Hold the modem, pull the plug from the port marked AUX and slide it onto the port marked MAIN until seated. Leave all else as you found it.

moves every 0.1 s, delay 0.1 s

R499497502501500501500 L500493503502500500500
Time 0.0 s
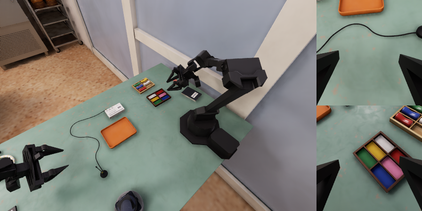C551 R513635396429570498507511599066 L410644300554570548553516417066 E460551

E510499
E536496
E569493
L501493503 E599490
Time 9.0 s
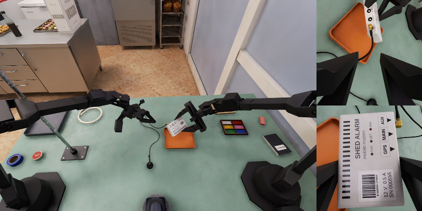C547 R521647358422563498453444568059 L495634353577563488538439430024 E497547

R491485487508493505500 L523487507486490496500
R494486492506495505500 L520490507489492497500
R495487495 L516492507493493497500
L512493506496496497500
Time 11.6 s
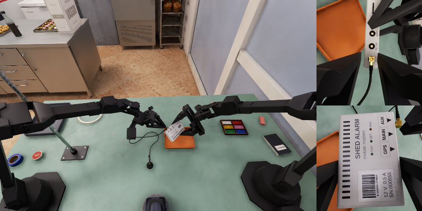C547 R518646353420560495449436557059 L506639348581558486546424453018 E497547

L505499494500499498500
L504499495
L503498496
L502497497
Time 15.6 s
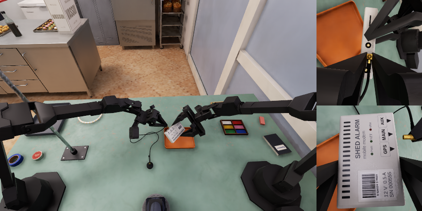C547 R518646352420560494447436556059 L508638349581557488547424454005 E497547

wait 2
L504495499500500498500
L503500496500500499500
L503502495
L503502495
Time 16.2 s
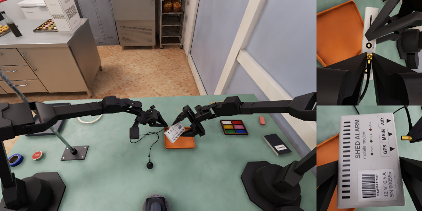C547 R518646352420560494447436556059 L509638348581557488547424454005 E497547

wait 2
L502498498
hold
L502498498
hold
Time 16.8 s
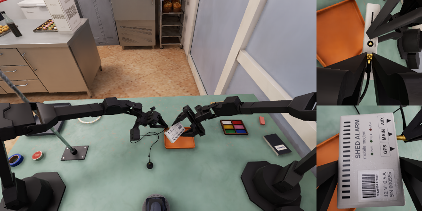C547 R518646352421560494447436555059 L509639348581557489547424455005 E497547

hold
L504495500501500499500
L505493501502500498500
R498493503 L506493500
R498492503501501502500 L507495498501500498500
R497490503 L507498495500501499500
R495489504502501503500 L508501491
R495487505502502503500 L508503487500503500500
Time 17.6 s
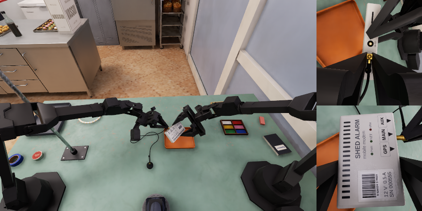C547 R518646352421561495447436555059 L510640348582557489547424455005 E497547

R494484506502502504500 L508505484
R493481507501503505500 L509507479499504501500
R492477509501504506500 L509509475498505502500
R490474511501504507500 L509512470498506502500
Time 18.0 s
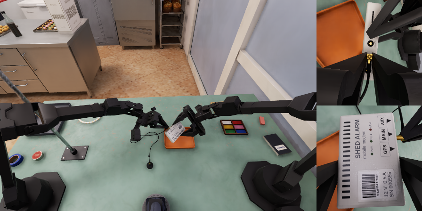C547 R519646352421561495447435555059 L510640348582556489546424454005 E497547

R490471513501505507500 L510514466497508503500
R489469515501505508500 L510515463
R488468516501506508500 L511516461497509504500
R489468516 L511516461
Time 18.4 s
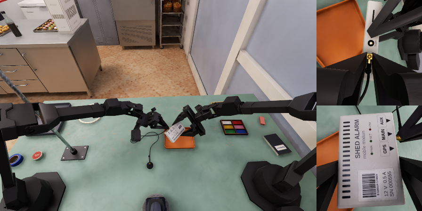C547 R518646352421561495447435555059 L510641348582556489546424455005 E497547

R489468516501506508500
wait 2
R493472514502505507500 L507511471498506502500
R496477512503504505500 L504506480498504501500
R499482509503503504500 L502494490500502499500
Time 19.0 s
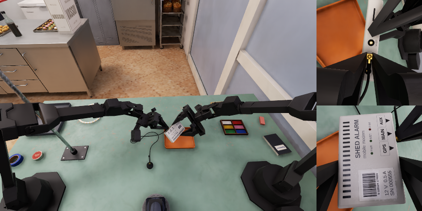C547 R518646352421561495447435555059 L510641347582556488546424455005 E497547

R500487505503502503500 L500482499502500498500
R501489504502501502500 L499478503502499497500
R501490503 L499477505
R502490503 L499476506503499496500
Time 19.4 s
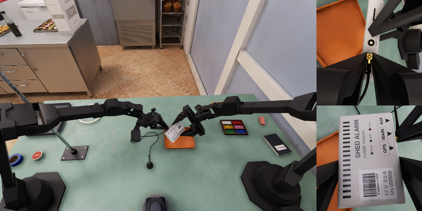C547 R518646352421561496447435555059 L510641347582557488547424456005 E497547

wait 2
R501490503 L500477505
R501489503 L501477504502499496515
hold
R500489503
L502477503
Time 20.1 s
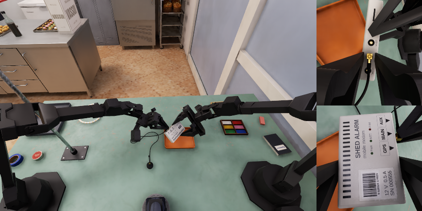C547 R518646352421561496447435555059 L510641348582557488547424456020 E497547

L501476503
L496473505
L490467508502499497500
L481458511
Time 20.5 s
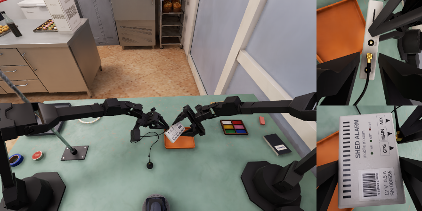C547 R518646352421561496447435555059 L509639348582556489547423456020 E497547

R500489504 L473451513
R502493507499504501500 L469446511
R504496513496507500500 L467444509
R508498519491511498500 L469446505
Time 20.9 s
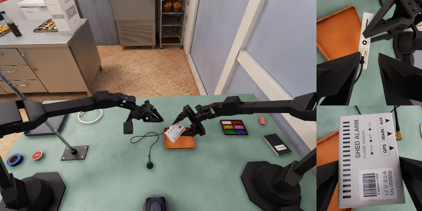C547 R519646353421561496448436557059 L501630352582556489547423456020 E497547

R511499525489514497500 L473450502
R513500529488516497500 L479457501
R513499530488516497500 L484465500
R513500530487516497500 L489472499
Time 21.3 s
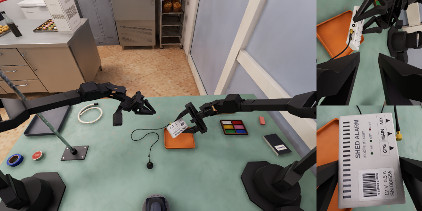C547 R523648360424565500457449575059 L493619353582556489547423456020 E497547

R512500530487516498500 L492477498
R513500530487516498500 L495480498
R513501529487516497500
R513501529487516497500
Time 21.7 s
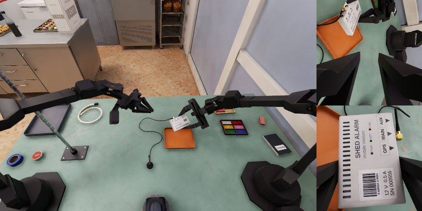C547 R528650367426568502469463588059 L492617353582556489547423456020 E497547

R512503528487515497500
R512503529488515497500
R513504529488515497500
R513507529487516497500
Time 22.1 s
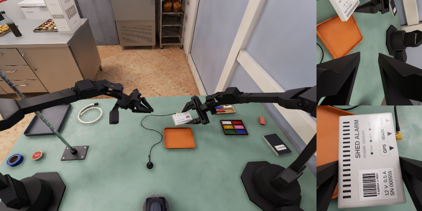C547 R533653376431572504487482597059 L492617353582556489547423456020 E497547

R513510529487516497500
R511513527488515497500
R509516525490513497500
R506516520494510498500
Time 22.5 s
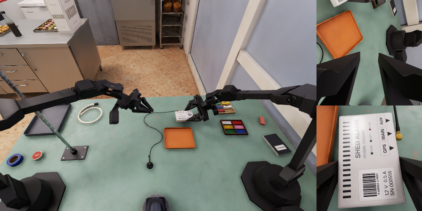C547 R537658383434575504502497600059 L492617353582556489547423456020 E497547

R504516516497506499500
R502511512499504500500
R500507509
R499503507
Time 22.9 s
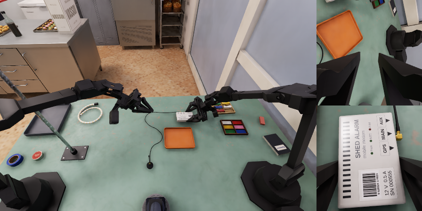C547 R538665386437577503509503600059 L492617353582556489547423456020 E497547

R499500506
hold
hold
hold
R500496504501501501510
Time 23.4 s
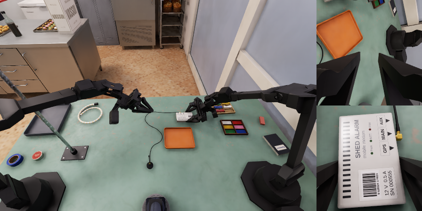C547 R538666386436577504509502600059 L492617353582556489547423456020 E497547

R500492505
R501478506502501502500
R503460507503501503500
R504441506504500507500
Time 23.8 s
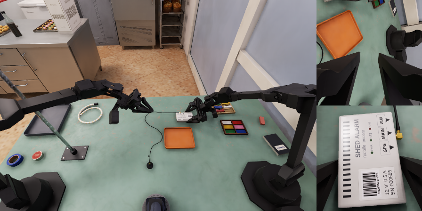C547 R539666386437577503509504599066 L492617353582556489547423456020 E497547

R506428505506500510500
R511429503505500513500
R514435501504500514500
R514447499503500514500
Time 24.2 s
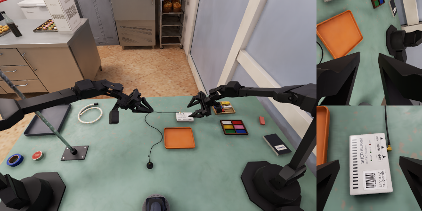C547 R541649386430571504509503600066 L492617353582556489547423456020 E497547

R510458499503500511500
R505470499503500508500
hold
R500484500
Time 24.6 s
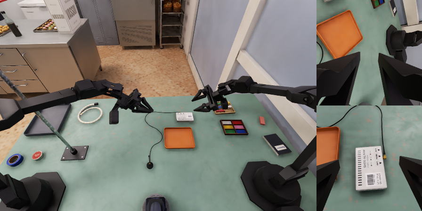C547 R544639386423564505508503600066 L492617353582556489547423456020 E497547

hold
hold
hold
hold
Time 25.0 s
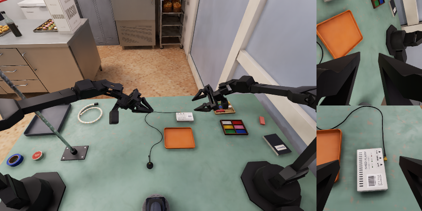C547 R544639386423563504508503600066 L492617353582556489547423456020 E497547

hold
hold
hold
hold
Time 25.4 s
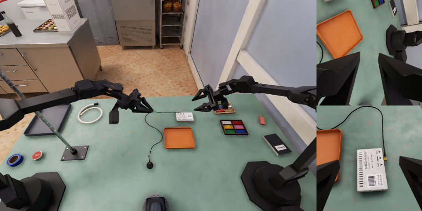C547 R544639386423563504508503600066 L492617353582556489547423456020 E497547

done
